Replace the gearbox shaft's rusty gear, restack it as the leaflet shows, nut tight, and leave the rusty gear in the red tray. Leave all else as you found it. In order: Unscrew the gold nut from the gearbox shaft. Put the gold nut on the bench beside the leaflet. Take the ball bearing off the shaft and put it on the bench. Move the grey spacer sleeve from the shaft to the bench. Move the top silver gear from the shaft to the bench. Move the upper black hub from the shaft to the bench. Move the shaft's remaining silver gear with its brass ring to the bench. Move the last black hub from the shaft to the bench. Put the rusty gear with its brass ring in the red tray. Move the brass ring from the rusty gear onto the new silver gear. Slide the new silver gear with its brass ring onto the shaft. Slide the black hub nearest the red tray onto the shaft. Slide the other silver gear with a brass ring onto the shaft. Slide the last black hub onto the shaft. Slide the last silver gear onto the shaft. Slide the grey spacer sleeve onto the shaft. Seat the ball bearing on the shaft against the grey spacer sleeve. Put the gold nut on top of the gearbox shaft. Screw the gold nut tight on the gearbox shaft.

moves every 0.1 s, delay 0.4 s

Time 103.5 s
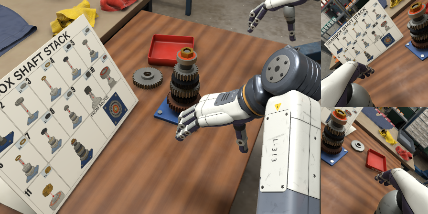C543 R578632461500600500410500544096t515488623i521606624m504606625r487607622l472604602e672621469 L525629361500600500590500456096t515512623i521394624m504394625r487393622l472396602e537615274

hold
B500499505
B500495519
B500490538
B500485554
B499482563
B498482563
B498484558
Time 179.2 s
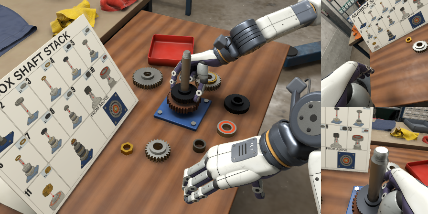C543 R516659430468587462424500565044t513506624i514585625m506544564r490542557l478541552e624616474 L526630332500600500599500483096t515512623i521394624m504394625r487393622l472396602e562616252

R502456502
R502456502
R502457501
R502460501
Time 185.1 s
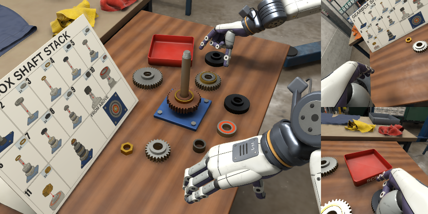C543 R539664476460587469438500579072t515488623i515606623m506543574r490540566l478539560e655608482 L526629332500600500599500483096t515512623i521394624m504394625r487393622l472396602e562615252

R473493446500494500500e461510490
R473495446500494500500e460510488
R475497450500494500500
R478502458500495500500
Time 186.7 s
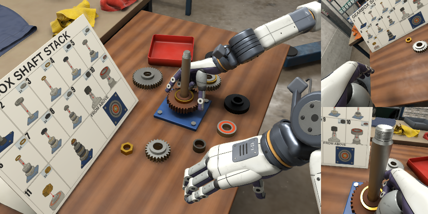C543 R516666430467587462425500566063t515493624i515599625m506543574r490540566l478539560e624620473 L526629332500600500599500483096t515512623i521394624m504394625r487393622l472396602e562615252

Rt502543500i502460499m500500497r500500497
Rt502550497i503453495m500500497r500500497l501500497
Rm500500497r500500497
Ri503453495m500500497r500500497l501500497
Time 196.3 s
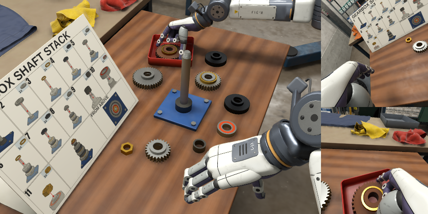C543 R508669499464587467432500574068t512492624i514604624m506545563r490543556l478541551e620619471 L526629332500600500599500483096t515512623i521394624m504394625r487393622l472396602e562615252

R498492499514498486500t501499500m500499505r500500504l500500503
R497493497514498486500r500500502l500500502
R497494498513498488500r500500502
R498496499508499492500l501500501
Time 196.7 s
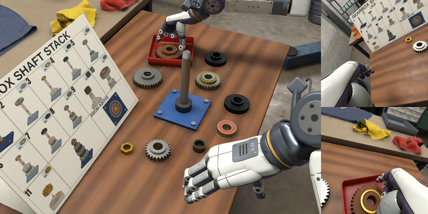C543 R508665499483597484430500571067t514491624i515601625m506545570r490541562l478540556e614614469 L526629332500600500599500483096t515512623i521394624m504394625r487393622l472396602e562615252

R499498500i500502499l501500501
Rr500500501
hold
Rl500499501
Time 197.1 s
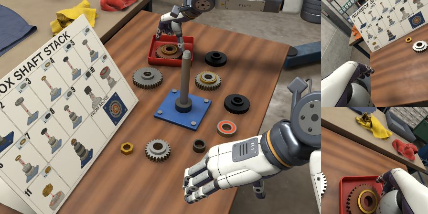C543 R507663498498600499428499569068t515490624i515601625m506544574r490540565l478540558e607611465 L526629332500600500599500483096t515512623i521394624m504394625r487393622l472396602e562615252

hold
Ri500505499
Rt500499499i500506498
Rt500498499
Ri500503499
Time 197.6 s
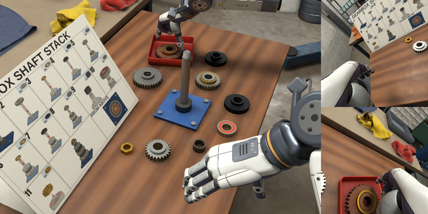C543 R507663498500600500428500570067t515490624i515599626m506544574r490540566l478539560e607611465 L526629332500600500599500483096t515512623i521394624m504394625r487393622l472396602e562615252

hold
hold
hold
hold
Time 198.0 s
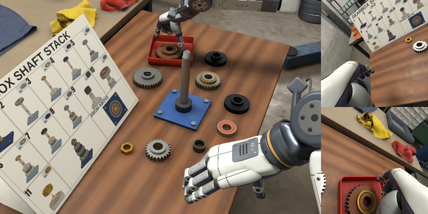C543 R507663498500600500428500570072t515488623i515606624m506544574r490540566l478539560e607611465 L526629332500600500599500483096t515512623i521394624m504394625r487393622l472396602e562615252

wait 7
R500501500t500515502i500490502
R500502500t500517499i500488502
R501503500t500516496i500487500
R501503500i500488493
R500503500t501504497i500494497
R500503500t500506499i500496502m500500499r500500499l501501499
R500503500t500501497i500501499m500500501r501500500l501500500
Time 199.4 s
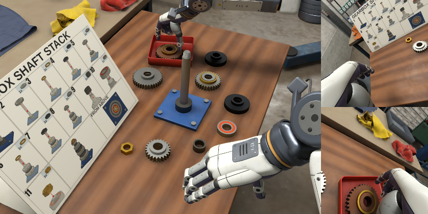C543 R507664498500600500428500570049t515505622i515593625m506544574r490540566l478539560e607611465 L526629332500600500599500483096t515512623i521394624m504394625r487393622l472396602e562615252

R501503500t500502498i500497498m500500501r500500499
R500503500t500505499i500492497m500500498r500500498l500500498
R500503500t501511499i501488498r500500497l500500497
Rt499496499i500503497m500500501r500500501l500500501
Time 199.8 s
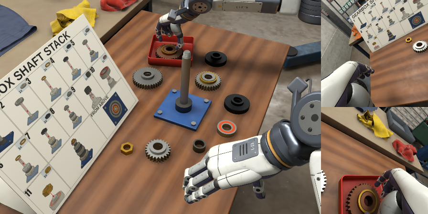C543 R507665498500600500428500570039t515511619i515586624m506544574r490540566l479539559e607612465 L526629332500600500599500483096t515512623i521394624m504394625r487393622l472396602e562615252

R500502500t498493500l500500502
R501506500t499492500m500500502
R501511500
R500512500t500499500
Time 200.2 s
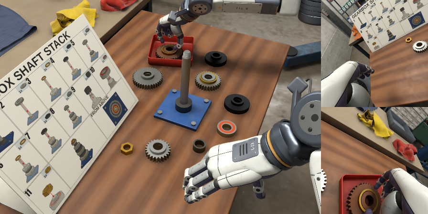C543 R507666498500600500428500570029t516517617i516577620m506544572r490540564l479539558e607612464 L526629332500600500599500483096t515512623i521394624m504394625r487393622l472396602e562615252

R499509501
R500506500t501500500
R501506500t501502497i500498497
R500506500t501503500i500496500m500500499
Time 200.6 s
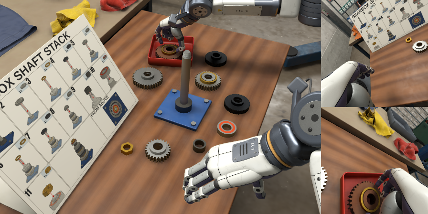C543 R508669498500600500428500570041t514509617i515586618m506544574r490540566l479539560e607613464 L526629332500600500599500483096t515512623i521394624m504394625r487393622l472396602e562615252

R500507501t501507499i501492499m500500497r500500497l500500498
R499507501t501511499i501489499l501500497
R500509501t501512498i501490497m500500497r500500497
R500508500m500500497r500500497l501501497
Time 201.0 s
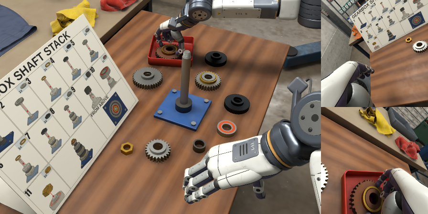C543 R508671498500600500428500570039t515510616i515583617m506544574r490540566l479539560e606614464 L526629331500600500599500483096t515512623i521394624m504394625r487393622l472396602e562615252

Rm500500497r500500497
R500507500i501492498m500500497r500500497l500500498
Rt502507499m500500497r500500497l500500498
Ri501491498m500500497l500500498
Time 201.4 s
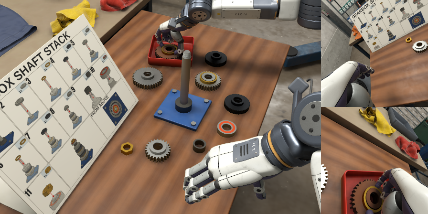C543 R508671498499600500428500570031t514515614i516579616m506544570r490540562l479539556e606615463 L526629331500600500599500483096t515512623i521394624m504394625r487393622l472396602e562615252

Rt502507498i501491497m500500497r500501497l500501498
hold
Rm500501498l500501498
Ri501492497m500501498r499501499
Rt501508499l500501499
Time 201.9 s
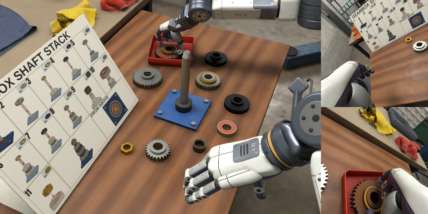C543 R507672498499600500428500570031t515515613i516579614m506544565r490541558l479540553e606615463 L526629331500600500599500483096t515512623i521394624m504394625r487393622l472396602e562615252

hold
Rr500502499
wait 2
R500500500
R500495500
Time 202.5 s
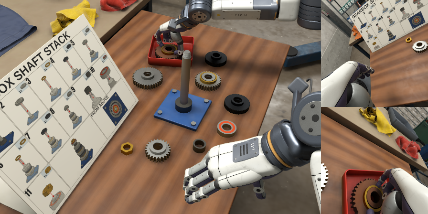C543 R507672498500600500428500570031t515516612i516579613m506545563r490543556l478542551e606615463 L526629331500600500599500483096t515512623i521394624m504394625r487393622l472396602e562615252

R500487500
R500479499500499500500t500508498i501491498
R496478492500497500500
R491483483500494500500
R483491468500490500500
R477496457500486500500
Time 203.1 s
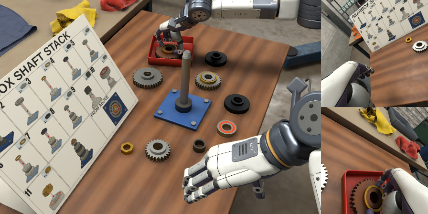C543 R507669498500600500428500570031t516515612i516579613m506545563r490543556l478542551e607613464 L526629332500600500599500483096t515512623i521394624m504394625r487393622l472396602e562615252

R473500449500484500500
R474503450500485500500
R478503458500488500500
R485503471500491500500
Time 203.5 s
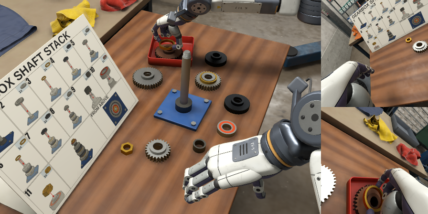C543 R503663490500600500422500562031t515516612i516579613m506545563r490543556l478542551e604611462 L526629332500600500599500483096t515512623i521394624m504394625r487393622l472396602e562615252

R492501484500495500500
hold
hold
hold
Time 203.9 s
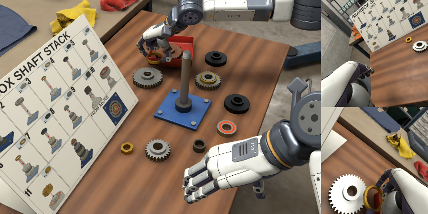C543 R493664471500600500411500545031t515516612i516579613m506545563r490543556l478542551e598612456 L526629332500600500599500483096t515512623i521394624m504394625r487393622l472396602e562615252

R496503494
R493506488
R493509487
R496509492
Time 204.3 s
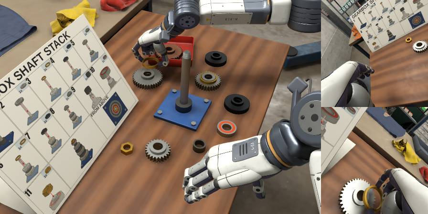C543 R492664470500600500410500544031t515516612i516579613m506545563r490543556l478542551e597612456 L526629332500600500599500483096t515512623i521394624m504394625r487393622l472396602e562615252

R498509496
R499508499
R500507500
R500506500
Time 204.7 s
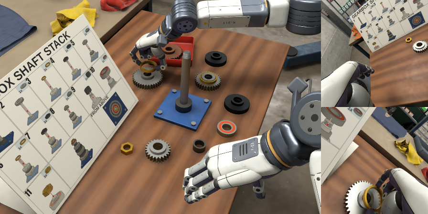C543 R490667465500600500410500544031t515516612i516579613m506545563r490543556l478542551e595614453 L526629331500600500599500483096t515512623i521394624m504394625r487393622l472396602e562615252

R500506500
R500505500
hold
hold
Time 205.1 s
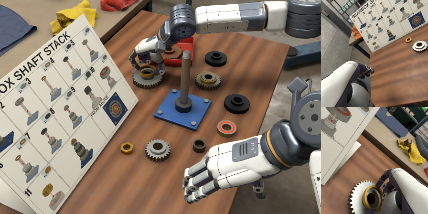C543 R490670465500600500410500544031t515516612i516579613m506545563r490543556l478542551e594615452 L526629332500600500599500483096t515512623i521394624m504394625r487393622l472396602e562615252

R500500500
hold
hold
R500501500
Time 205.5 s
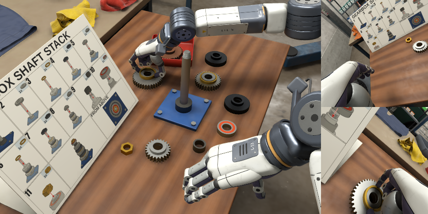C543 R490672465500600500410500544031t515516612i516579613m506545563r490543556l478542551e594616452 L526629332500600500599500483096t515512623i521394624m504394625r487393622l472396602e562615252

R500503500t500506499i500493499
R500503500t500502500i500498500
Rt500499502i500501502
hold
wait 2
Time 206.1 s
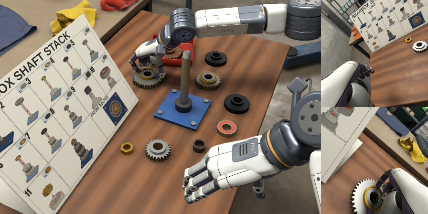C543 R490673465500600500410500544032t515515612i516579613m506545563r490543556l478542551e594616452 L526629332500600500599500483096t515512623i521394624m504394625r487393622l472396602e562615252

R500502500
hold
R500498500
R500493500
R500488500499502502500
R501488501496505504500
